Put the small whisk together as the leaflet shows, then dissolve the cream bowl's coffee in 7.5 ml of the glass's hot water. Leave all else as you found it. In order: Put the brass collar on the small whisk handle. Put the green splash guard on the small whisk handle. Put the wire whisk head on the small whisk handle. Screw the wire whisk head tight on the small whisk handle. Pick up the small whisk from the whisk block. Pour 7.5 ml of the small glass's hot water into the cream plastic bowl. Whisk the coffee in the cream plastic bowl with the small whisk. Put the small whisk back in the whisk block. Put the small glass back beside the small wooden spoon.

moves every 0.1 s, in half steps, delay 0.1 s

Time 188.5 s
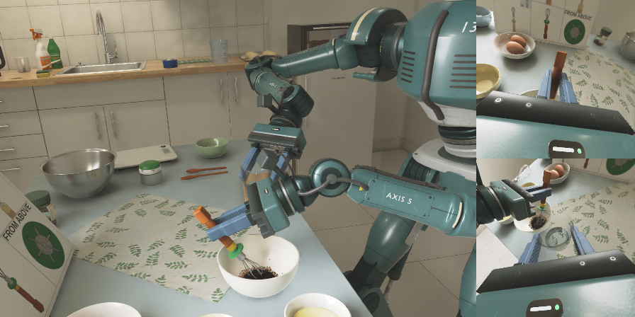C520 R508580434455557432416500555057e517541544 L484585395408539494494500600016e607580389

L538498494
L521498522
L488500535
L469502510
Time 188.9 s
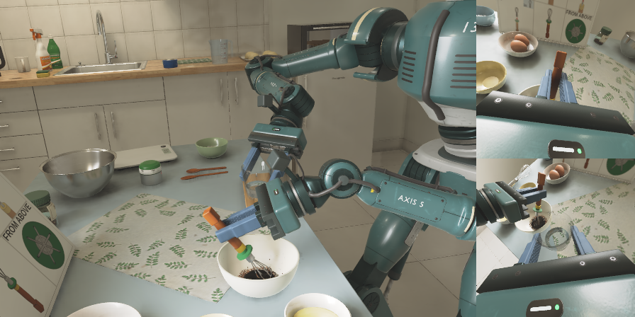C520 R508580434455557432416500555057e517541544 L487585398408539494494500600016e610582390

L472500474
L507498468
L538498487
L526500518
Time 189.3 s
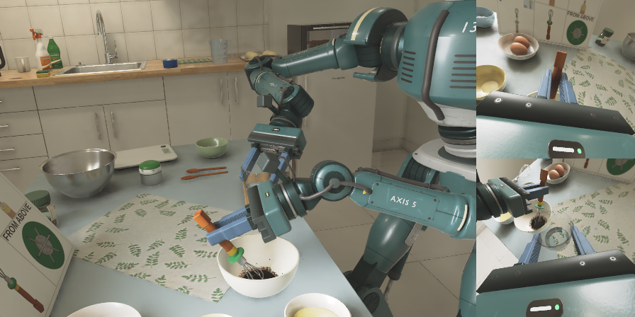C520 R508580434455557431416500555057e517541544 L488585394408539494494500600016e611582388

L494500537
L470500516
L469500479
L501500470
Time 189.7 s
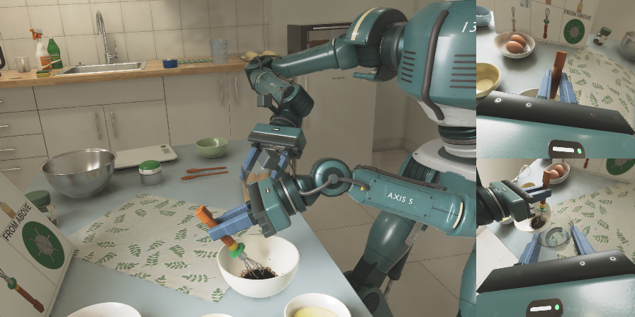C520 R508580434455557432416500555057e517541544 L484585396408539494494500600016e607581390

L533500479
L528500512
L503498538
L475498522
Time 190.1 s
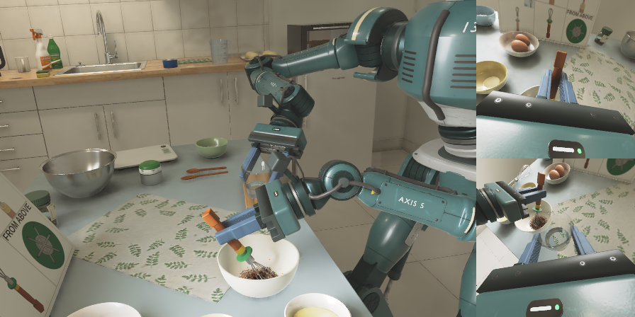C520 R508580434455557432416500555057e517541544 L488585397408539494494500600016e611583390

L465500488
L492500468
L528500473
L532500507
